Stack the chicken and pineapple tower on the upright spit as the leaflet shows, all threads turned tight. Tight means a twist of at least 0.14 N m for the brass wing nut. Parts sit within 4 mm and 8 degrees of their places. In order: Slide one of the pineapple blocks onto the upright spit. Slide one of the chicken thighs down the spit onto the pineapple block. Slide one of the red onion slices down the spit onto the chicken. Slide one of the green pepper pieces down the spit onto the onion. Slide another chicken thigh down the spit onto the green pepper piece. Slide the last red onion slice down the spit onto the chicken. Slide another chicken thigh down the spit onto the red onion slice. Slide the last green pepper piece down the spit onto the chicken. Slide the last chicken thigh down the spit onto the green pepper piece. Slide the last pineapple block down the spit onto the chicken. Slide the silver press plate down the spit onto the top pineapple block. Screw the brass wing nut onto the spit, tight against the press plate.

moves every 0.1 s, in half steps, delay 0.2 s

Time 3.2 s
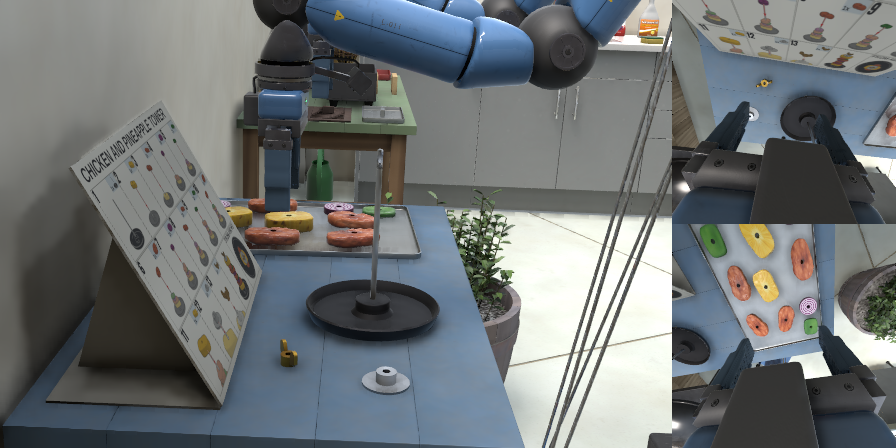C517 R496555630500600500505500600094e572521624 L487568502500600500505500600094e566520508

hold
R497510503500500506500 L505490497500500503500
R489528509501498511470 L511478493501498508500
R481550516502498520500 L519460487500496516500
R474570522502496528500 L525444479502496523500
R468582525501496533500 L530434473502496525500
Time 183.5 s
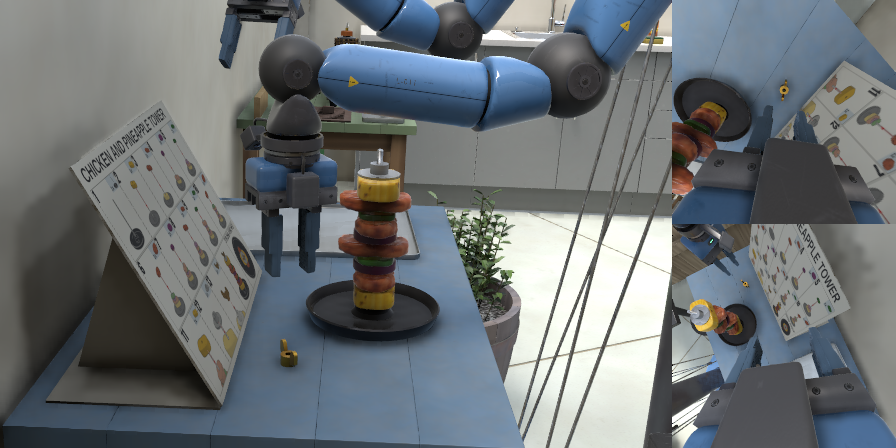C517 R471536566485583446404500526069e549525609 L490590489501600500409501460032e568528503

L500552500
L500532500
L500514500
L500504500
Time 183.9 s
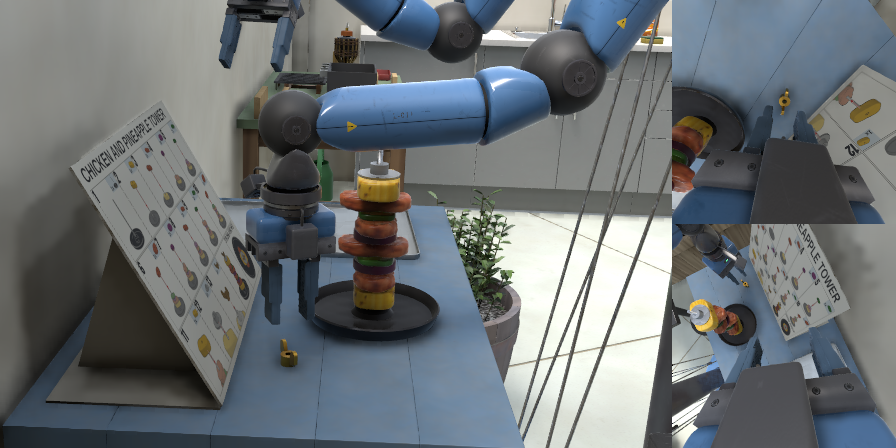C517 R471536566485583446404500526069e549525609 L490602489500600500408500460032e567527502

hold
hold
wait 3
L501516498
L501532498
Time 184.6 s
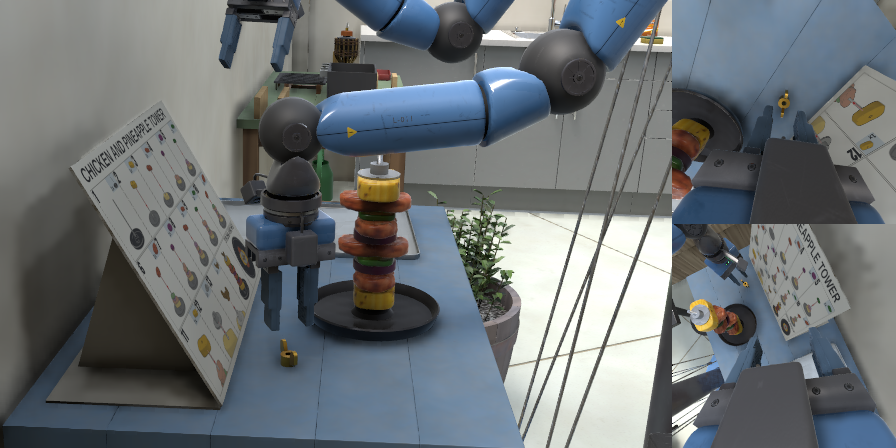C517 R471536566485583446404500526069e549525609 L490603489500600500409500460032e567527502

L501540498
L501542498
L500538500
L500530500
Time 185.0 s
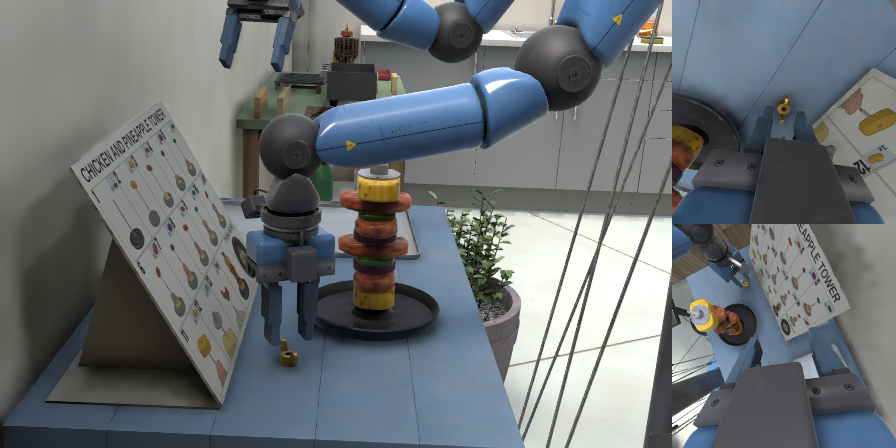C517 R471536566485583446404500526069e549525609 L490610488500600500409500460032e564525502

L500516500
L500504500
hold
L502500501500500500483
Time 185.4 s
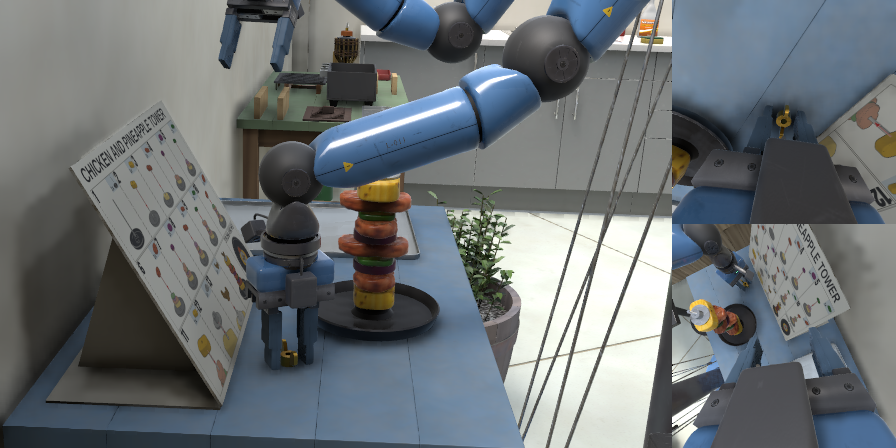C517 R471536566485583446404500526069e549525609 L490615488500600500408500460032e561523501

hold
hold
hold
hold
hold
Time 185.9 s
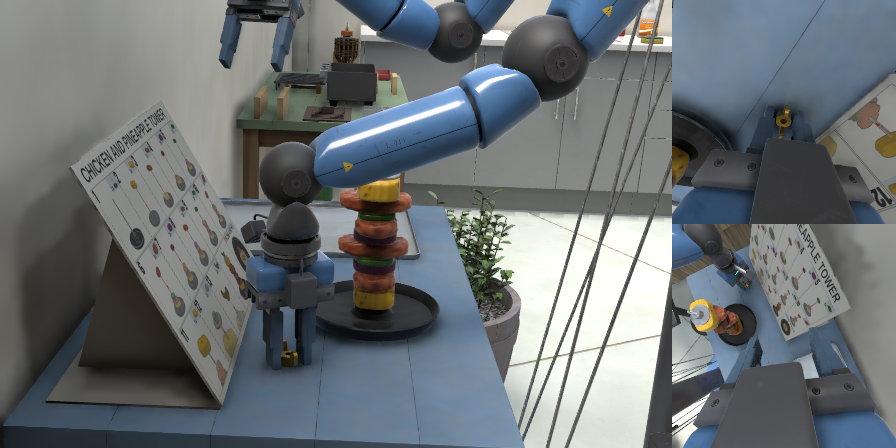C517 R471536566485583446404500526069e549525609 L490615488500600500408500460019e561523501

hold
L501498498500500500494
hold
L500500500
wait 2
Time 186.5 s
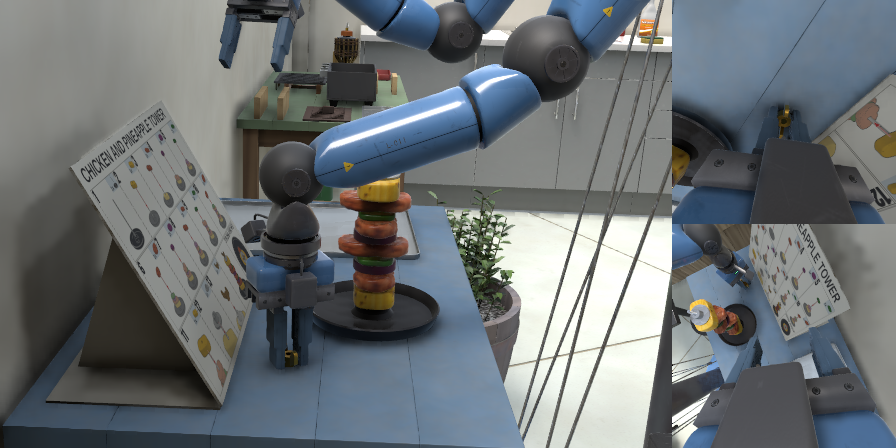C517 R471536566485583446404500526069e549525609 L490615488500600500409500460019e561523501

L499482504500504500500
L496462507500506500500
L489444517500510500500
L484432526500514500500
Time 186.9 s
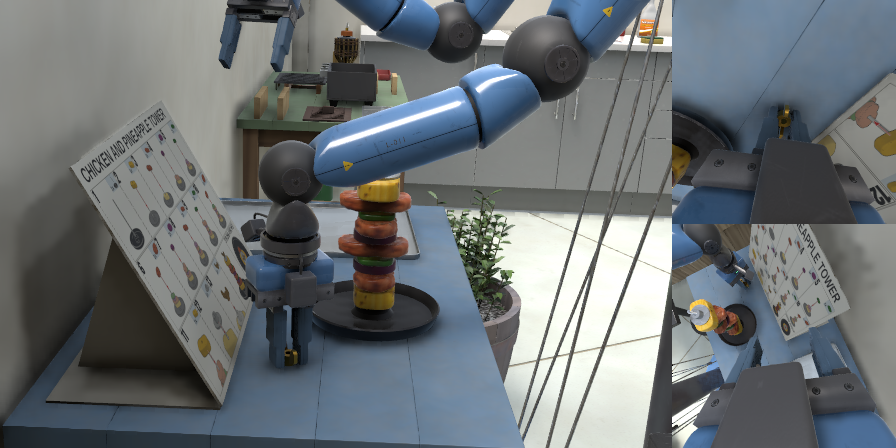C517 R470536566485583446404500526069e549525609 L490613489500600500408500461019e563525502

L482436527500514500500
L486452522500510500500
L491472514
L497492503500502500500
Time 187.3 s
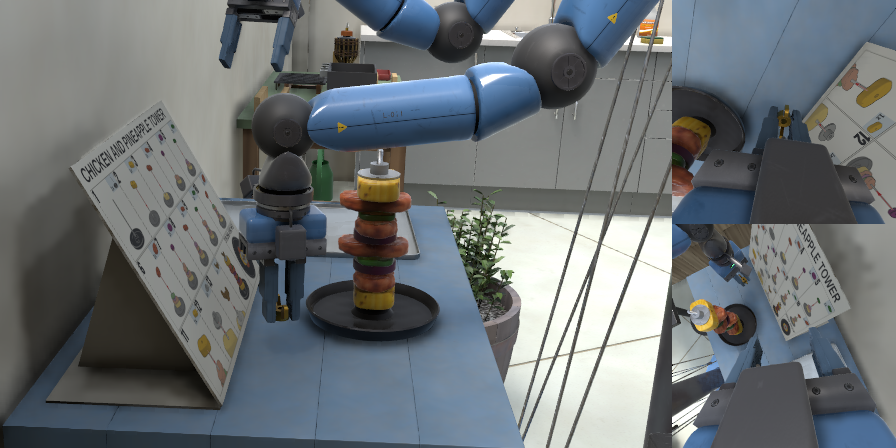C517 R471536566485583446404500526069e549525609 L486600494500600500405500470019e564525504

hold
L500500500
L499496502
L493478512500504500500
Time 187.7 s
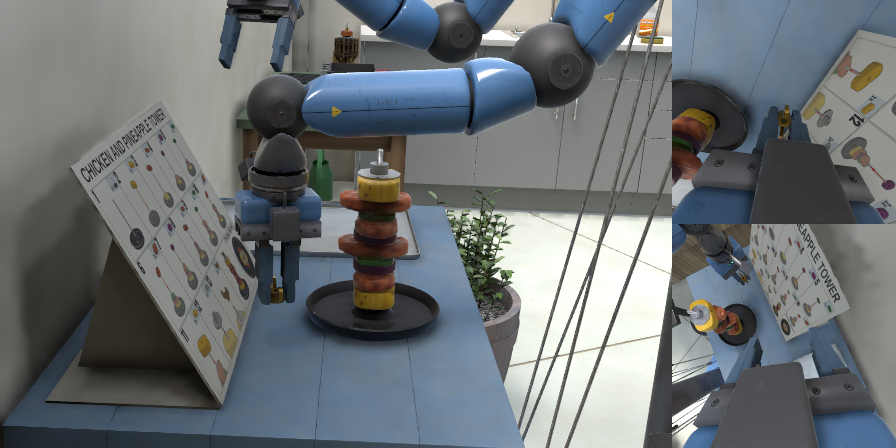C517 R471536566485583446404500526069e549525609 L486598495500600500404500471019e564525505

L486456522500510500500
L480436533500514500500
L478424539500516500500
L477416543500518500500
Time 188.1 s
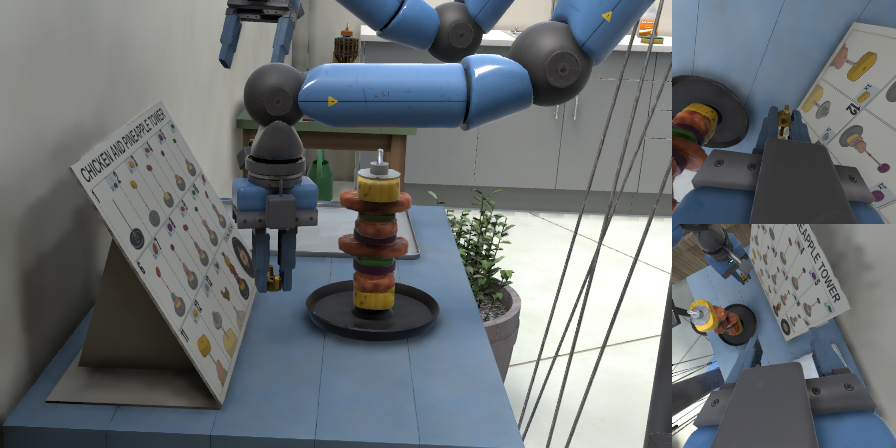C517 R471536566485583446404500526069e549525609 L483591498500600500403499476019e563524506

L475414545500518497500
L478412544500518497500
L480412543500518500500
L483420538500516500500
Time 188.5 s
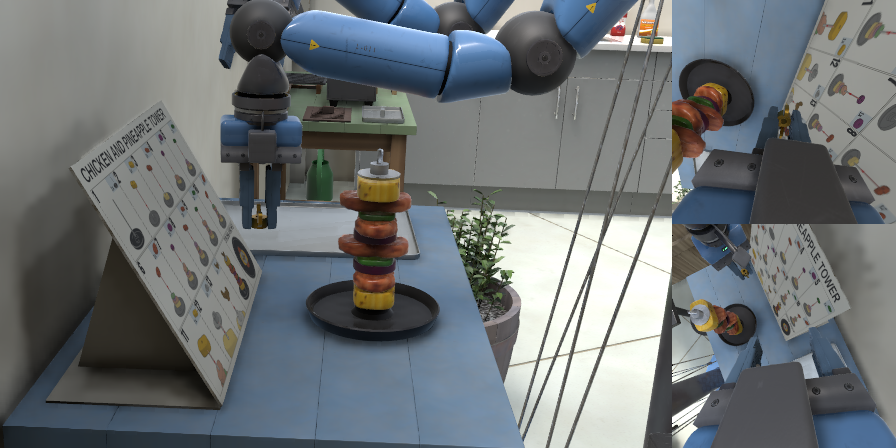C517 R471536566485583446404500526069e549525609 L478573508500600499401500490019e557520510

L487430534501514498500
L492448525501510498500
L496466515500506500500
L499484507500504500500
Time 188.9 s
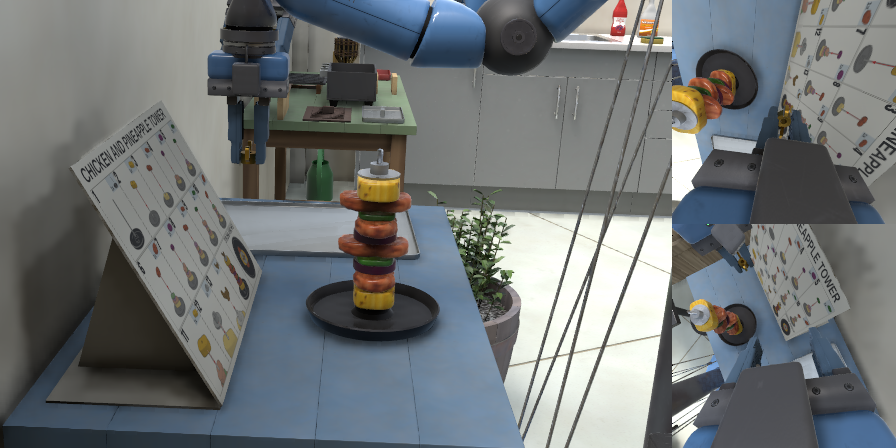C517 R471536566485583446404500526069e549525609 L475556516500600500400500501019e552516513

L500496503
hold
hold
hold
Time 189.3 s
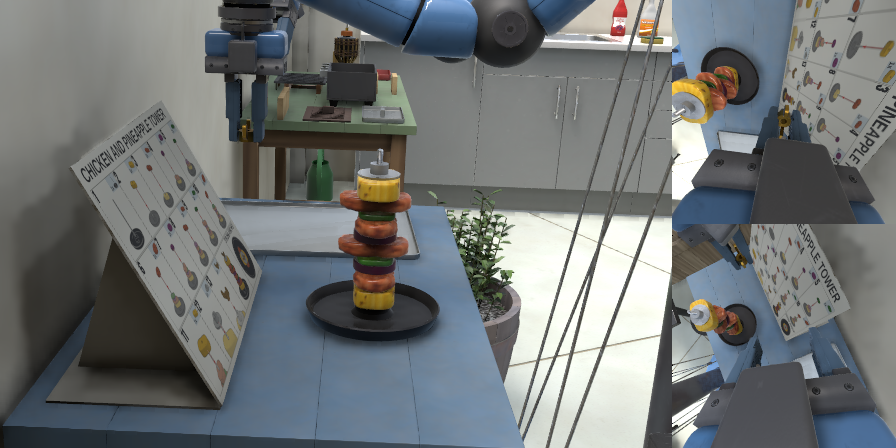C517 R471536566485583446404500526069e549525609 L474553517500600500400500504019e551515514

B492502500
B479507500
B464511500
L514490496500500503500 B453515500
B446517500
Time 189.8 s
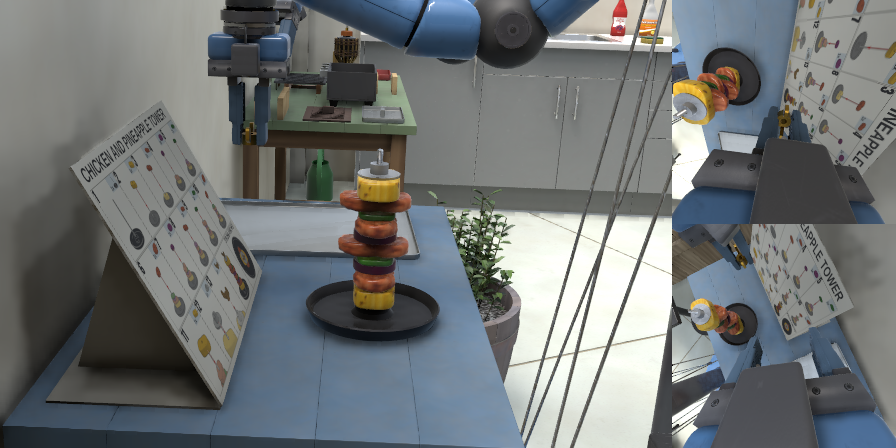C517 R474538566486583446404501526069e557525608 L478554517501600500400501504019e560515513

B446517500
B451515500
B460512500
L486508504 B472508500
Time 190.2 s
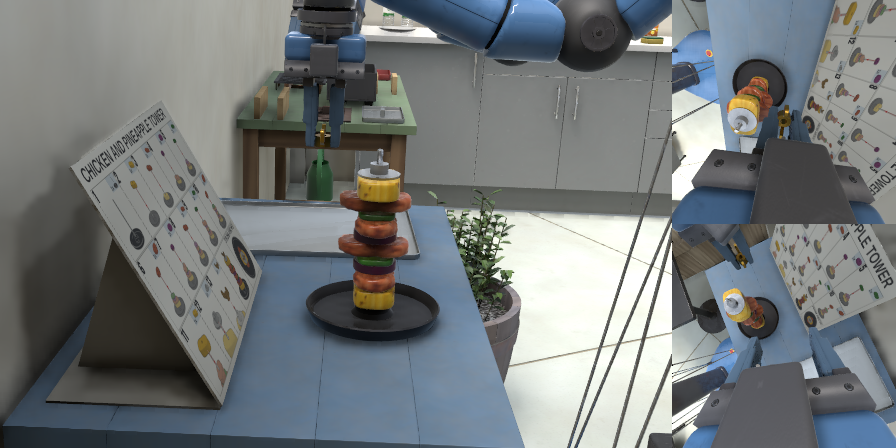C517 R502535561485583446404500526069e581525604 L505552512499600500400499504019e584515509

B487504500
hold
hold
hold
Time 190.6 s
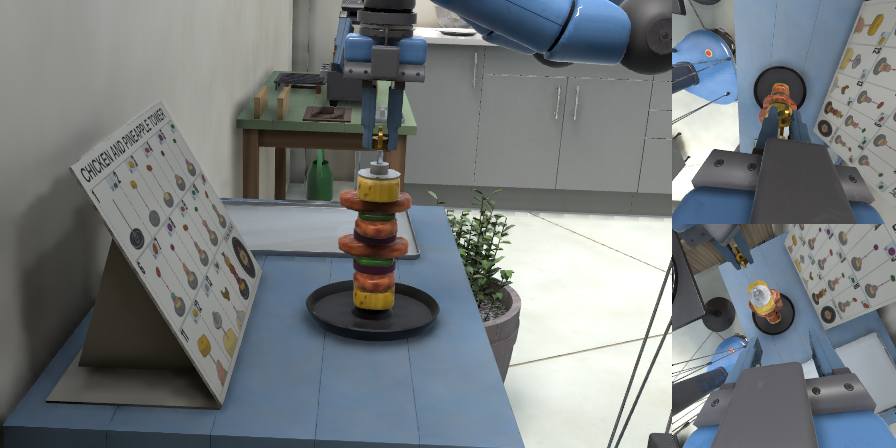C517 R512536560485583446404500526069e589525603 L516553511499600500400499504019e592515507

hold
hold
L496492515 B500500500
L481492531
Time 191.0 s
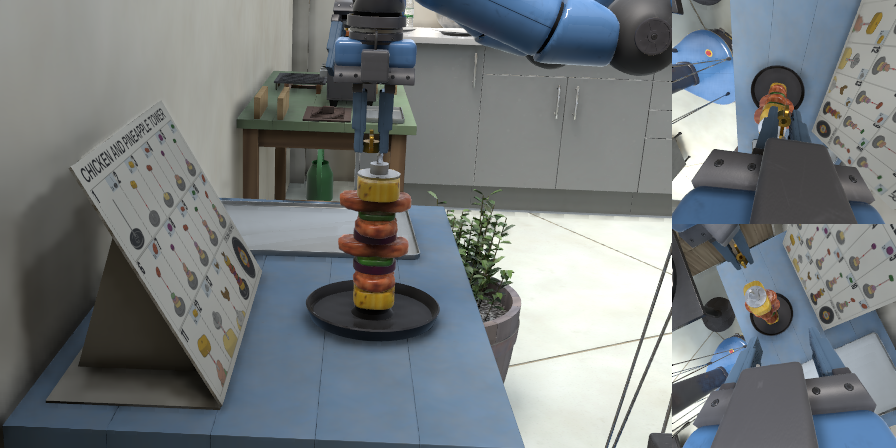C517 R510537560486583446404500526069e589525603 L513554511500600500400500504019e591515507

L468494551
L470496564502500501500
L507500553502500501500
L550506534
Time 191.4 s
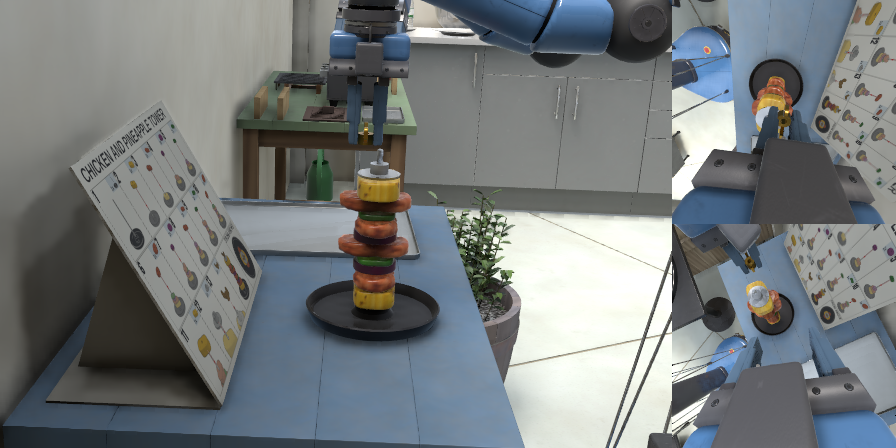C517 R511536560485583446404500526069e589525603 L509552519500600500400500504019e587510512

L558510515
L540510505
L518506500
hold
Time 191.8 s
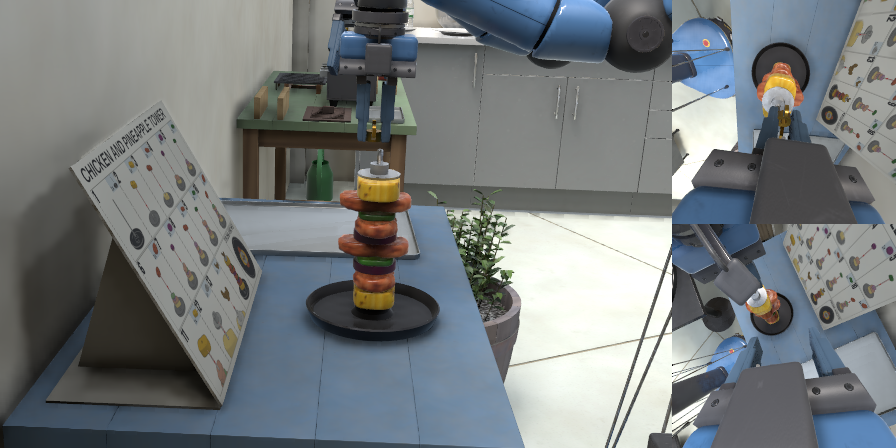C517 R511536560485583446404500526069e588525603 L517554526499600500400499504019e594517514

L497502500
hold
hold
hold
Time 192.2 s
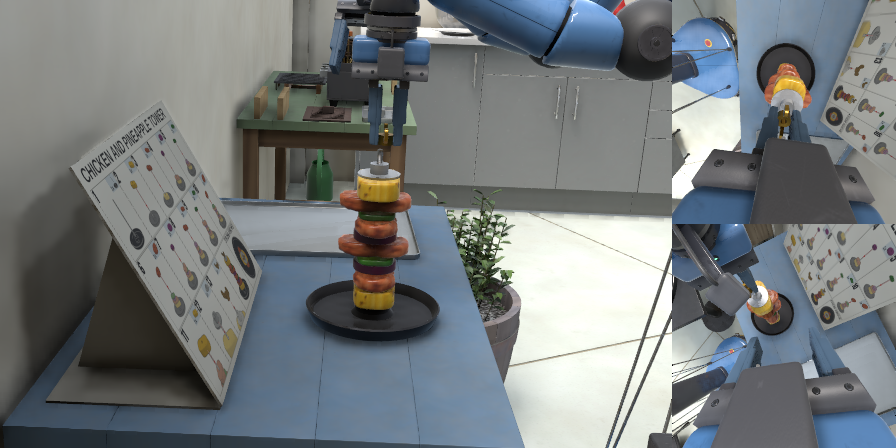C517 R510536560485583446404500526069e588525603 L518555526500600500400500504019e595518514

hold
hold
hold
hold
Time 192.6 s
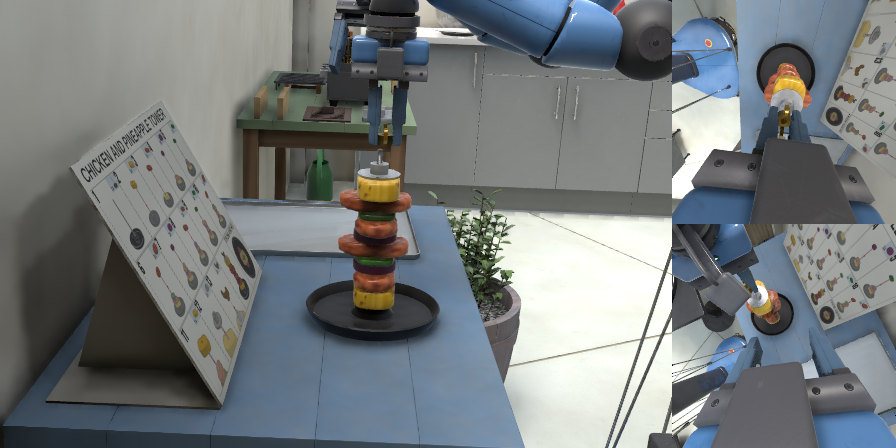C517 R511536560485583446404500526069e589525603 L518554526499600500400499504019e595518514

L494504500498500499500
L492506501
L493502502
hold
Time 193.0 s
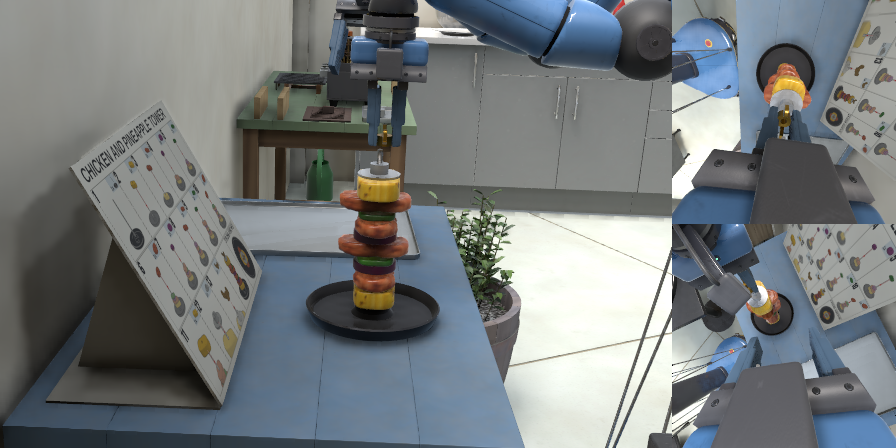C517 R510536560485583446404500526069e589525603 L517555526500600500400500504019e594517514

hold
hold
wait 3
L501502498
L500504500
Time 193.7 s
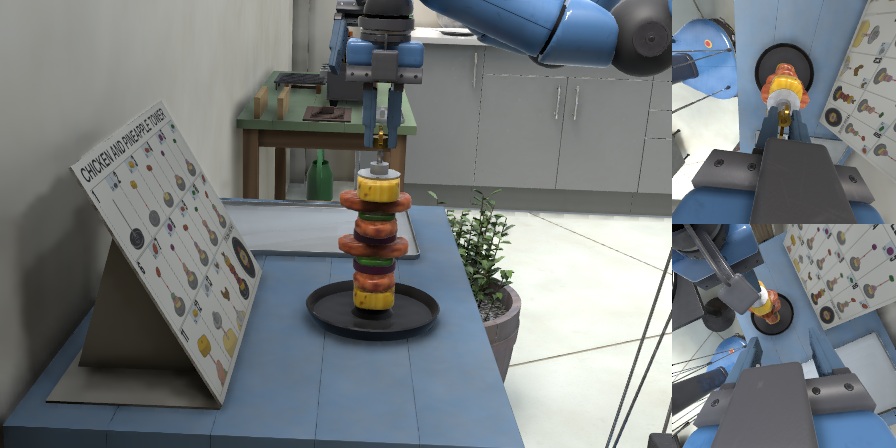C517 R510536560485583446404500526069e589525603 L517555526500600500400500504019e593516514

L500504500
L500504500
L500506500
L500508500
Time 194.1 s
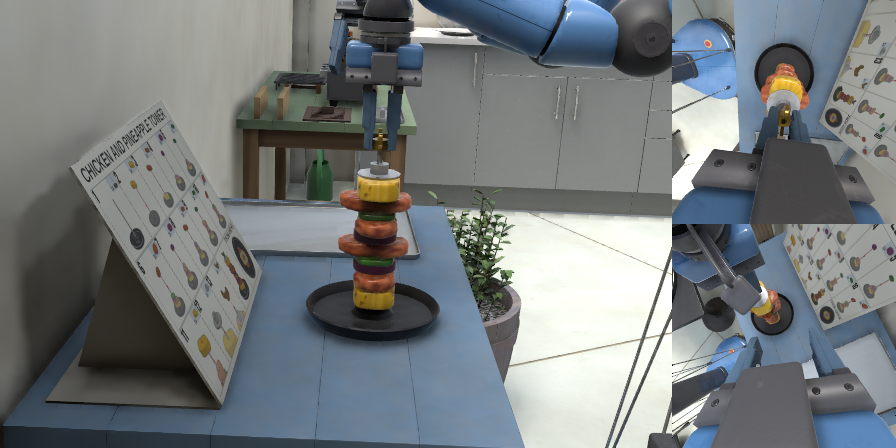C517 R510536560485583446404500526069e589525603 L517556526500600500400500504019e593517514

L500510500
L500508500
L500510500
L501510498
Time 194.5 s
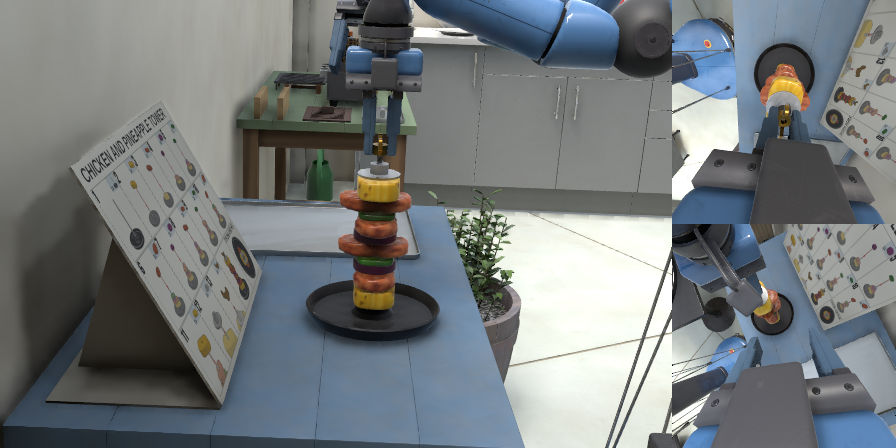C517 R510536560485583446404500526069e589525603 L517558526500600500400500504019e594517514

L498508499
L498504499
hold
hold
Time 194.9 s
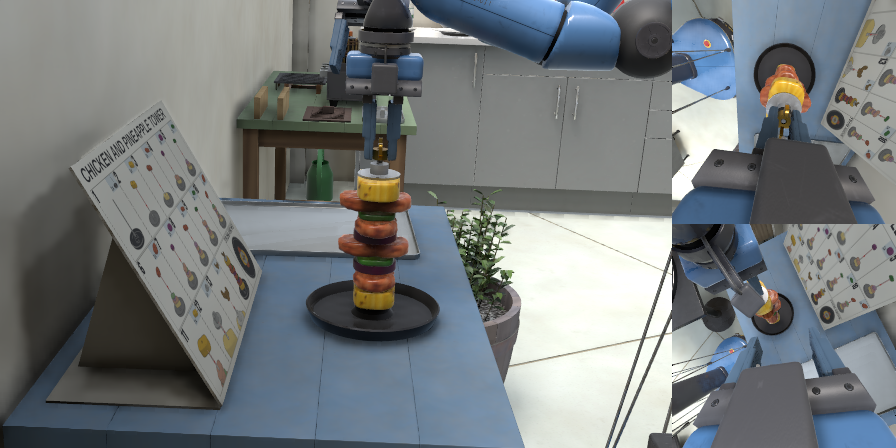C517 R511536560485583446404500526069e589525603 L517559526500600500400500504019e594517514

L498504499500544500500
L498504499500586500500
L498504499500600500500
L498504499500600500500
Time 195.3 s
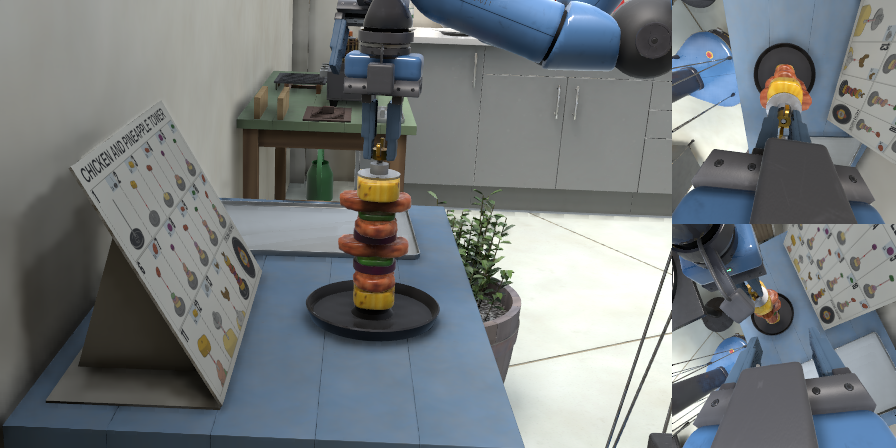C517 R511536560485583446404500526069e589525603 L517559526500600500406500534019e594517514

L498504499500602500500
L498504499500602500500
L498504499500602500500
L498504499500602500500
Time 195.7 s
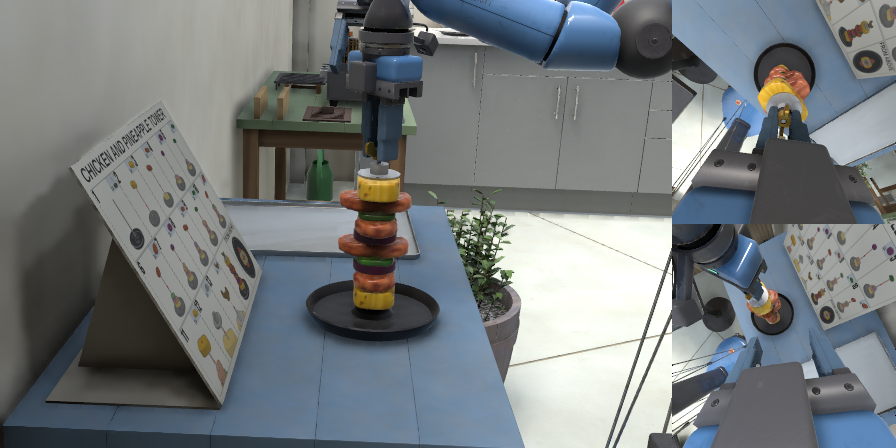C517 R511536560485583446404500526069e589525603 L517559526500600500455500589019e594517514

L498504499500602500500
L498504499500604500500
L498504499500602500500
L498504499500602500500
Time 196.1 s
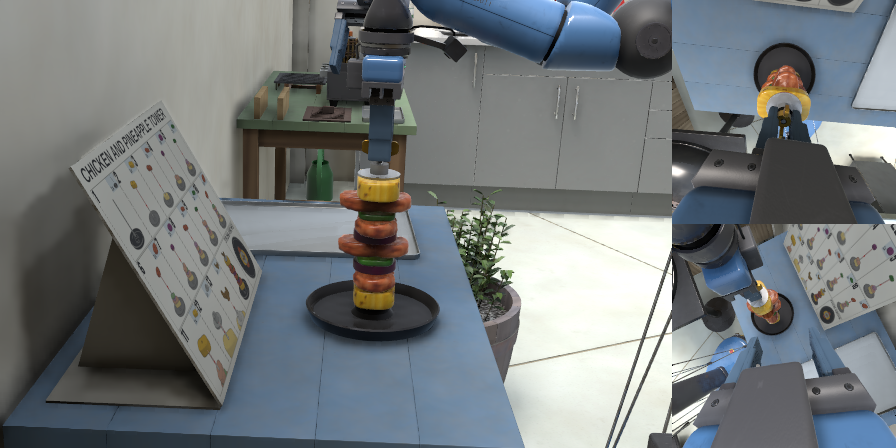C517 R511536560485583446404500526069e589525603 L517559526500600500530500595019e594517514

L498504499500602500500
L498504499500602500500
L498504499500602500500
L498504499500602500500
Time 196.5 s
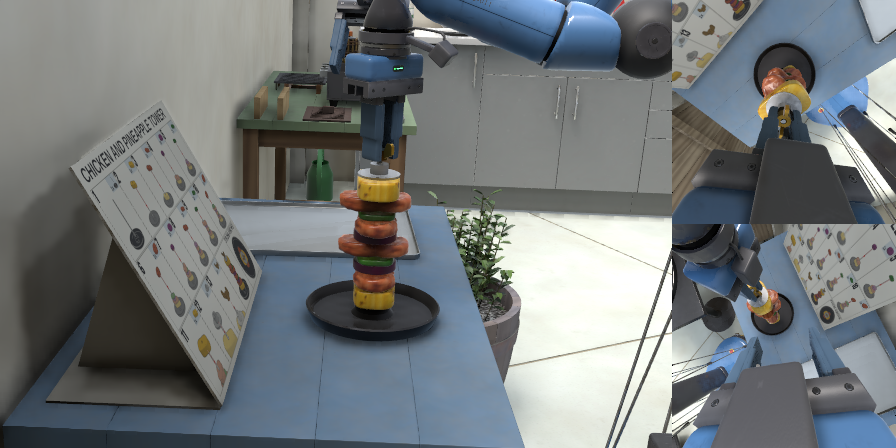C517 R511536560485583446404500526069e589525603 L517559526500600500587500549019e594517514

L498504499500602500500
L498504499500602500500
L498504499500602500500
L498504499500604500500
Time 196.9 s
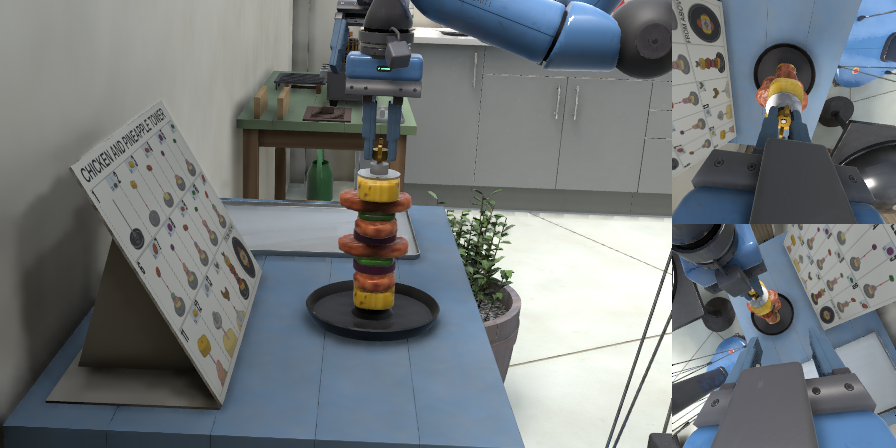C517 R511536560485583446404500526069e589525603 L517560526500600500597500475019e594517514

L498504499500602500500
L498504499500602500500
L498504499500602500500
L498504499500596500539
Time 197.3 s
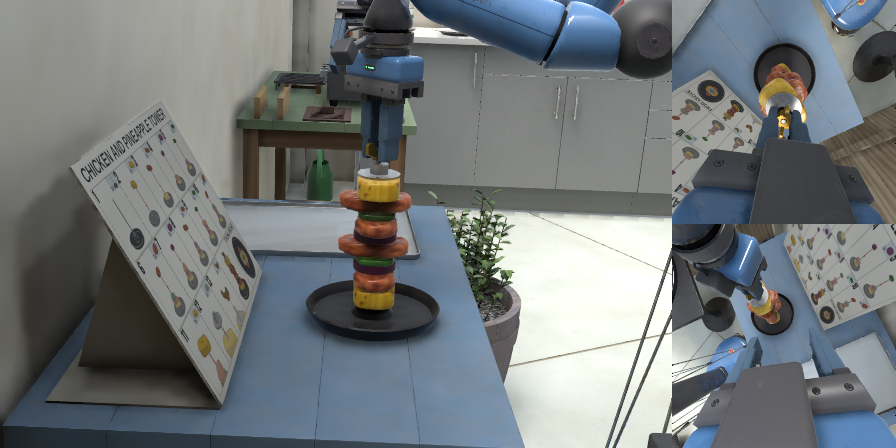C517 R511536560485583446404500526069e589525603 L517560526500600500552500415019e594517514

L498504499500560500500
L498504499500522500500
hold
hold
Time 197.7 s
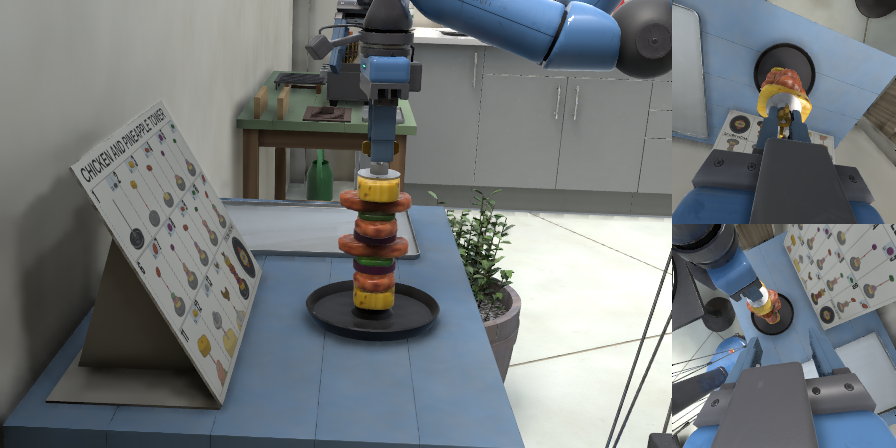C517 R511536560485583446404500526069e589525603 L517560526500600500509500400019e594517514

hold
hold
hold
L502498501500492500500
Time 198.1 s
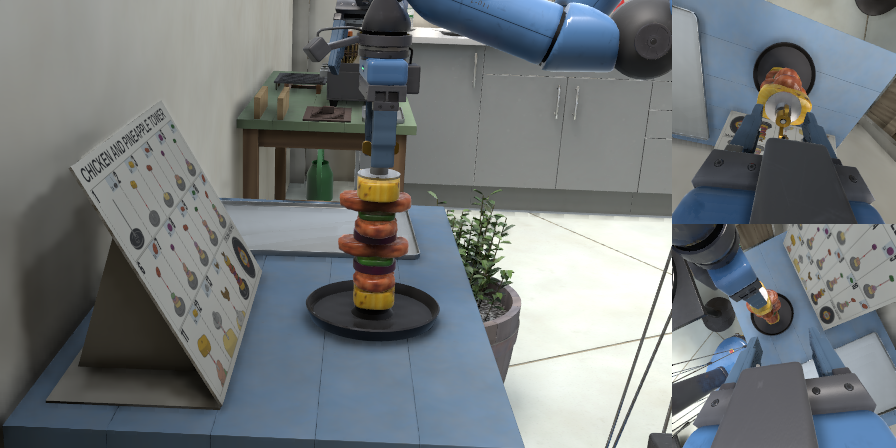C517 R510536560485583446404500526069e588525603 L516560526500600500509500400058e594517514

L502500501500458500500
L500500500500420500500
L500500500500402500500
L500500500500398500500
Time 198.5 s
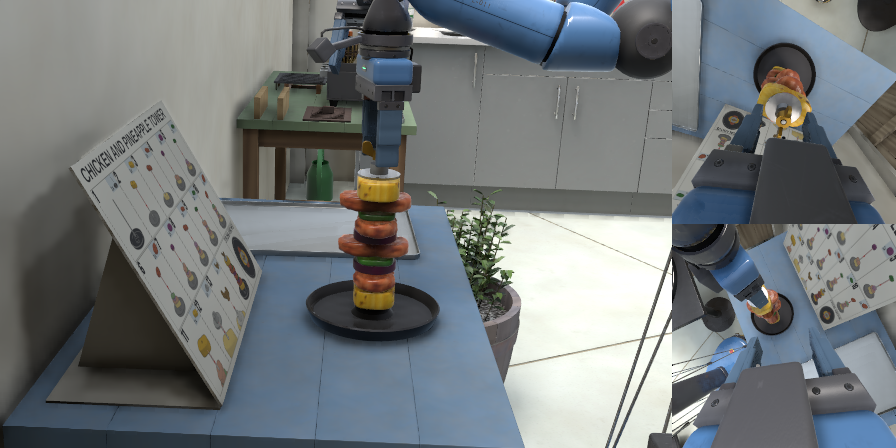C517 R511536560485583446404500526069e588525603 L517560526500600500539500408058e594517514

L501500498500400500500
L501498498500400500500
L500498500500398500500
L502500501498398499500
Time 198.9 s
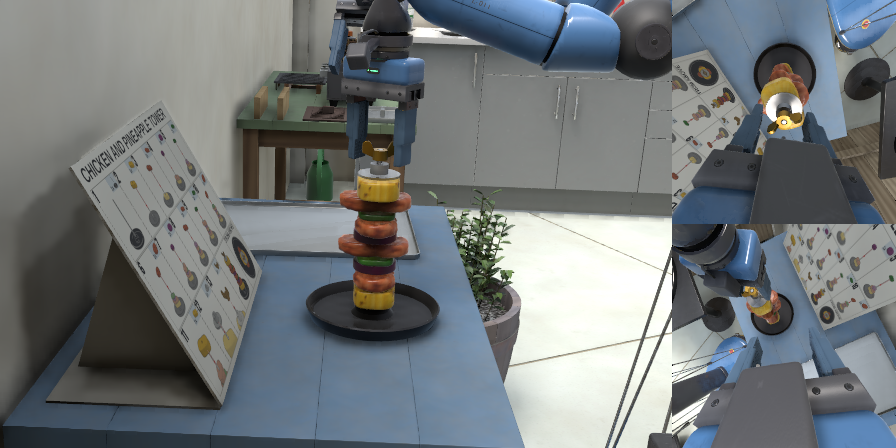C517 R510536560485583446404500526069e588525603 L517560526500600500592500461058e594517514

L502500501498400499500
L500500500500400500500
L500498500500398500500
L500498500500398500500
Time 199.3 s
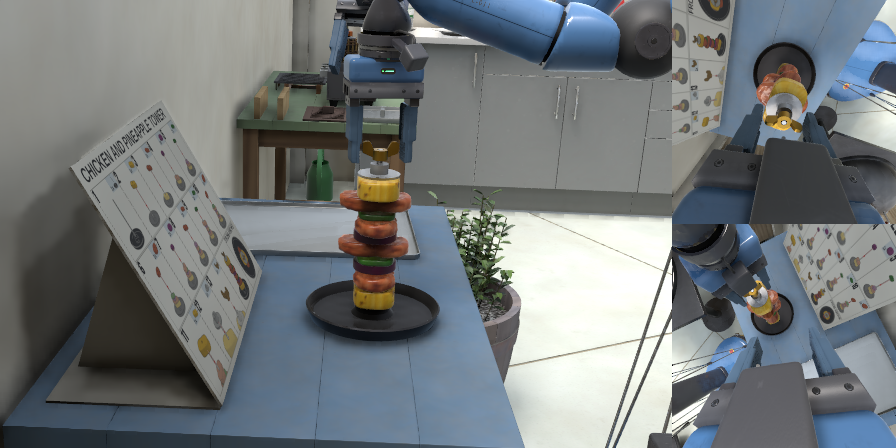C517 R510536560485583446404500526069e589525603 L517560526500600500593500536058e594517514

L500500500500400500500
L500500500500400500500
L501500498500398500500
L500498500500398500500
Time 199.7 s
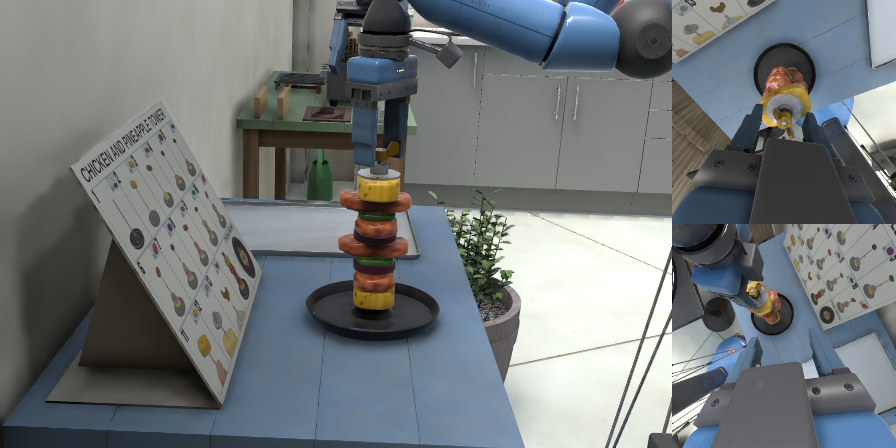C517 R511536560485583446404500526069e589525603 L517560526500600500542500591058e594517514

L502500501500398500500
L502500501500400500500
L500500500500400500500
L500498500500398500500
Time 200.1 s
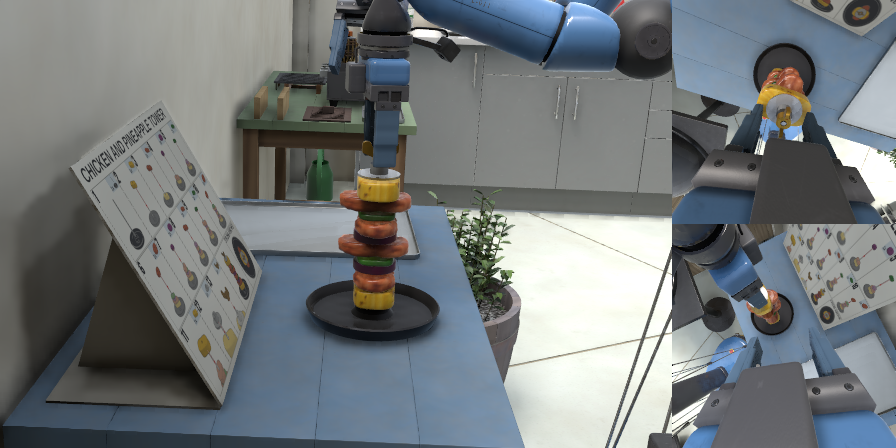C517 R510536560485583446404500526069e588525603 L517560526500600500467500594058e594517514

L501498498500398500500
L501500498500400500500
L500500500500400500500
L500500500500398500500
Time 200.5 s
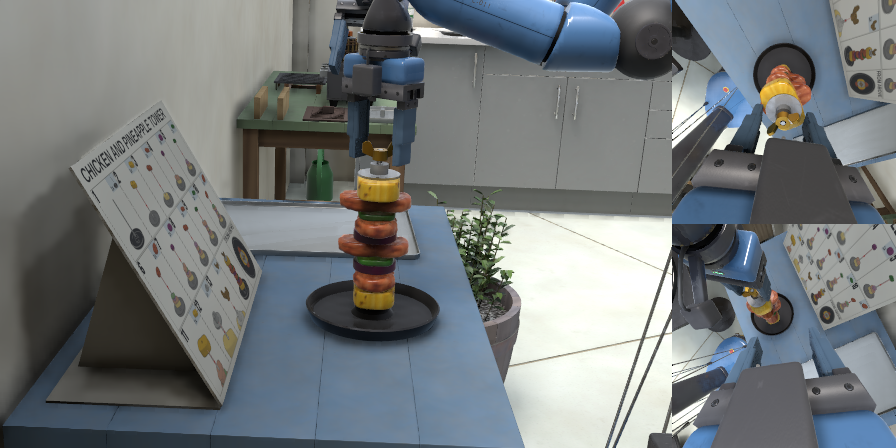C517 R510536560485583446404500526069e588525603 L517560526500600500411500545058e594517514

L502498501500398500500
L502500501500398500500
L500500500500400500500
L500500500498400499500
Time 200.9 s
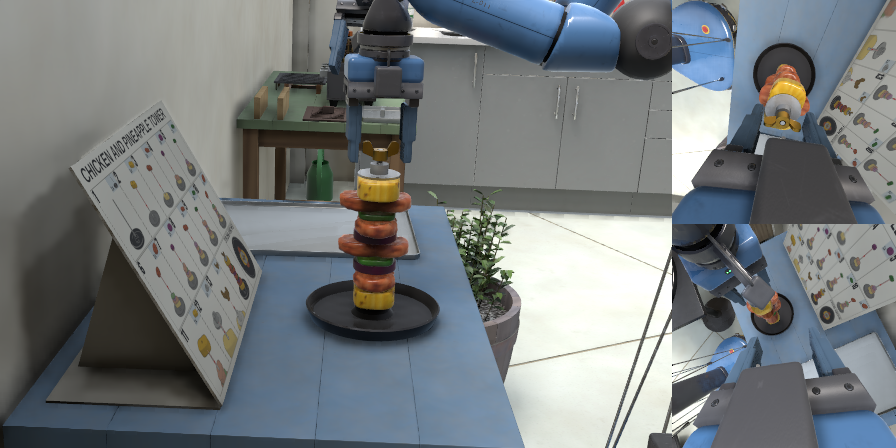C517 R510536560485583446404500526069e589525603 L517560526500600500405500470058e594517514

L500498500498398499500
L500498500500406500500
L500498500499442502500
L501500498500480500500
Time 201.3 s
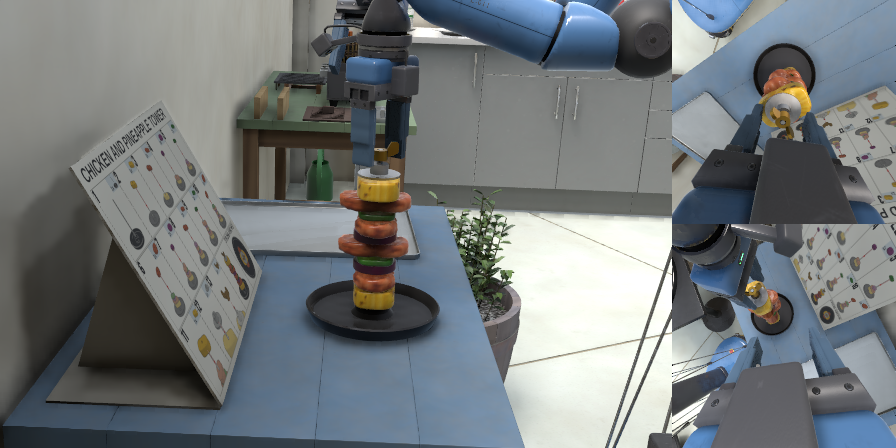C517 R510536560485583446404500526069e589525603 L517560526501600500450500413058e594517514

hold
L500500500500500500460
L502498501500500500460
L502498501500500500460
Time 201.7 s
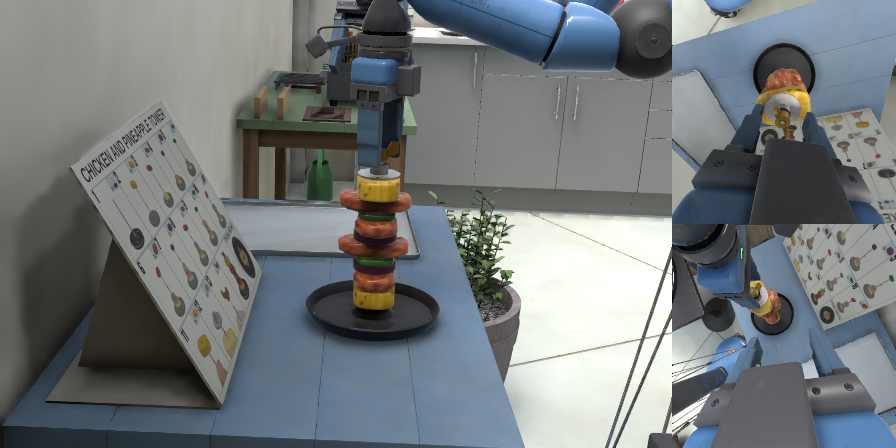C517 R511536560485583446404500526069e589525603 L517560526501600500458500409058e594517514

hold
L500500500500500500460
L500500500500500500473
hold
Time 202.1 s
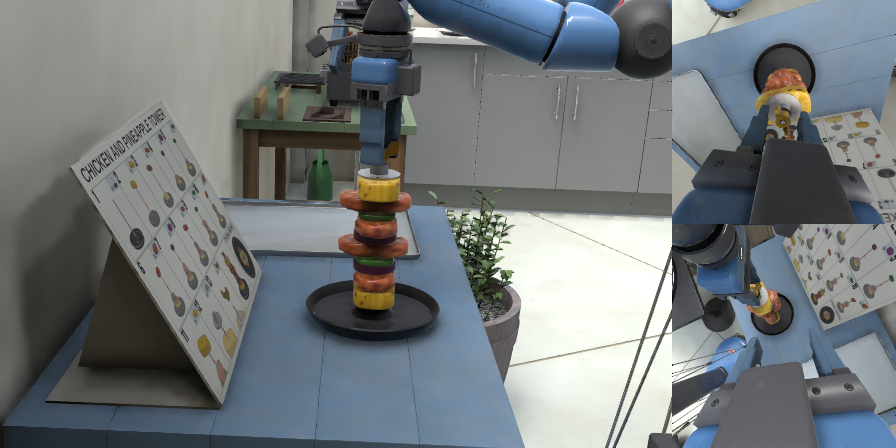C517 R510536560485583446404500526069e589525603 L517560526501600500458500409028e594517514

hold
hold
L498500499500500500496
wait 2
L498500499500544500500
L498500499500586500500
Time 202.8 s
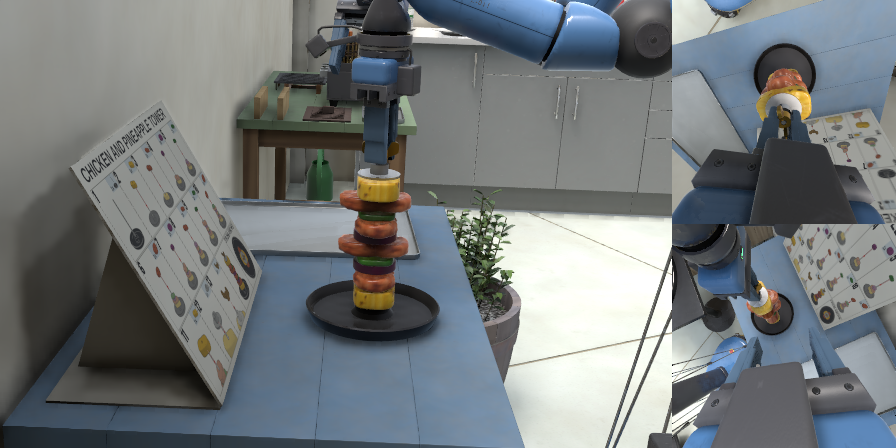C517 R511536560485583446404500526069e589525603 L517560526501600500458500409018e594517514

L498500499502600501500
L498500499502602501500
L500500497500602500500
L498500499500604500500
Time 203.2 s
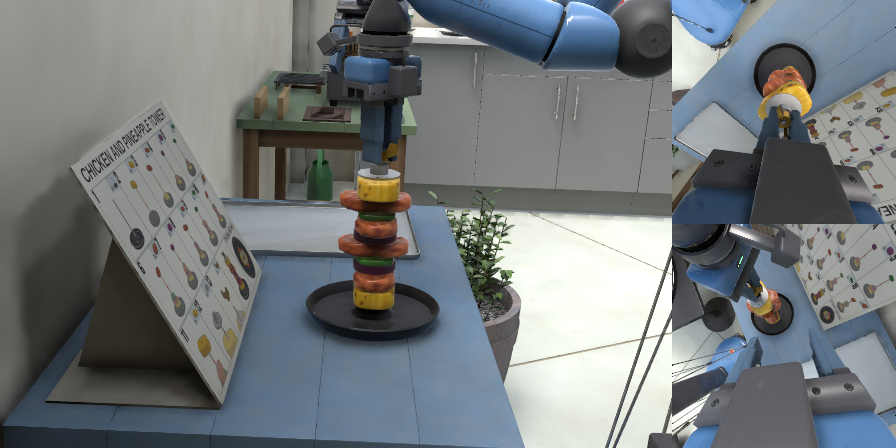C517 R511536560485583446404500526069e589525603 L517560526501600500415501448018e594517514

L498500499500604500500
L498500499502602501500
L498500499502602501500
L498500499500604500500
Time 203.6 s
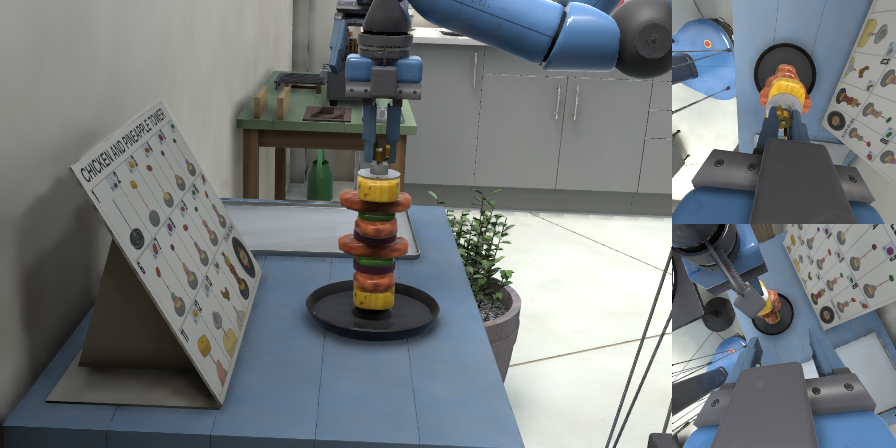C517 R511536560485583446404500526069e589525603 L517560526501600500403501522018e594517514

L498500499500602500500
L498500499500602500500
L498500499500602500500
L498500499500604500500
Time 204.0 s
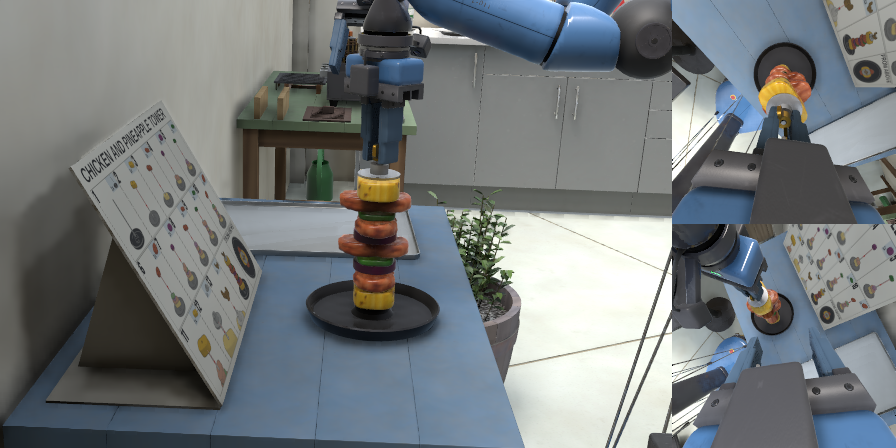C517 R511536560485583446404500526069e589525603 L517560526501600500445500584018e594517514

L498500499500604500500
L498500499500602500500
L498500499500602500500
L498500499500602500500
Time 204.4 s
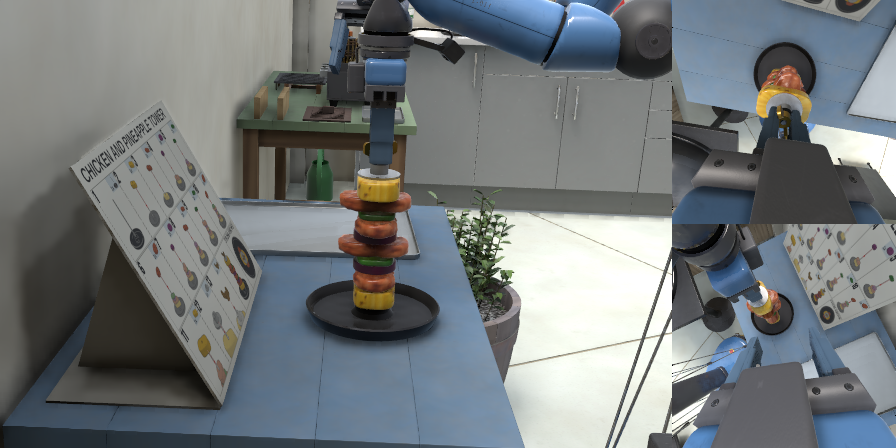C517 R511536560485583446404500526069e589525603 L517560526500600499519500598018e594517514

L498500499501602498500
L498500499501602498500
L498500499500602500500
L498500499500604500500
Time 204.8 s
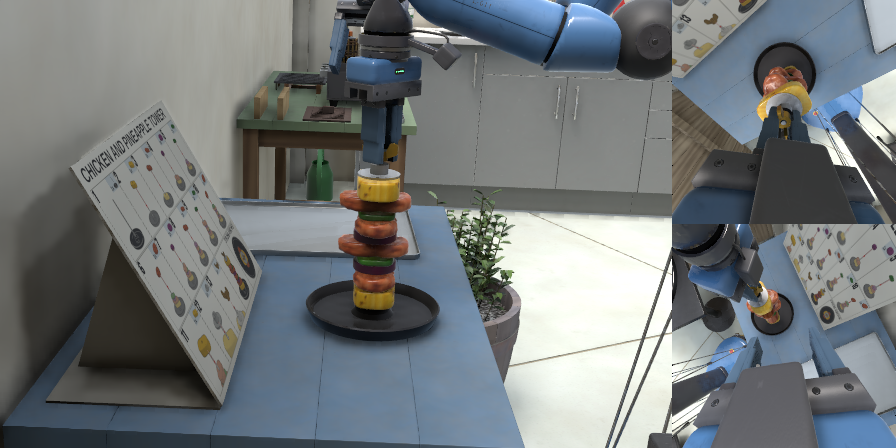C517 R511536560485583446404500526069e589525603 L517560526501600500582500558018e594517514

L498500499500604500500
L498500499500602500500
L500500500500602500500
L500500500500602500500
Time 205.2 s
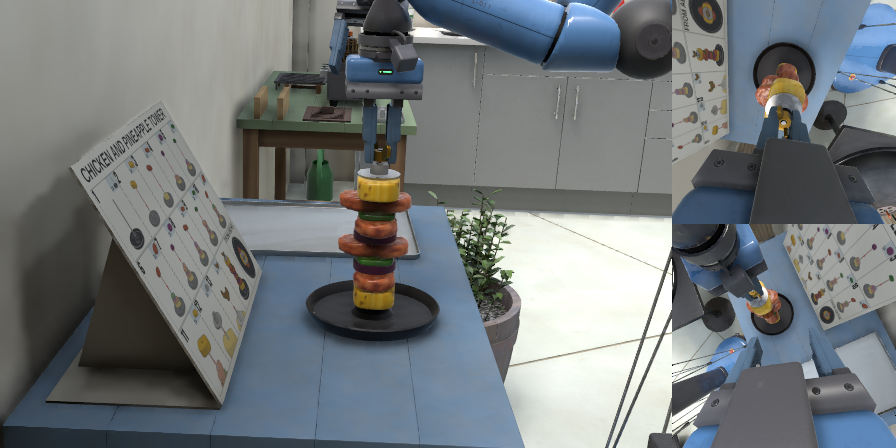C517 R511536560485583446404500526069e589525603 L517560526500600500599500484018e594517514

L500500500501602498500
L500500500501602498500
L500500500500602500500
L500500500500594500540
